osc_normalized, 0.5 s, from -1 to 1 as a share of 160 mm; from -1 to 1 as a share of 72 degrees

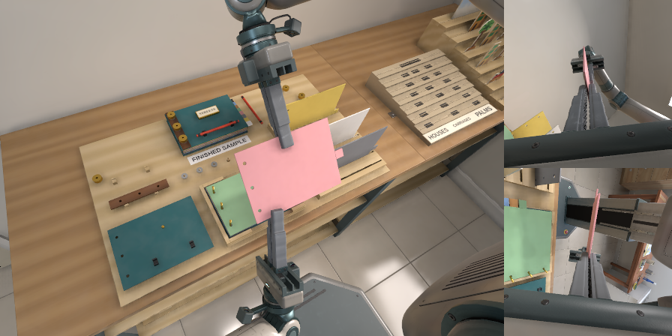R 450 75 275, -70 1 -71, -71 0 70, 2. L 356 138 180, 68 -26 68, -71 1 71, 5. Base. Camera 201 310 695, 45 -30 -84, -47 -88 6

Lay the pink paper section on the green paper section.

[0.004, 0.002, 0.000, -0.001, 0.001, 0.007, 0.72, 0.000, 0.000, 0.000, 0.000, 0.000, 0.000, 1.00, 0.000, 0.000, 0.000]
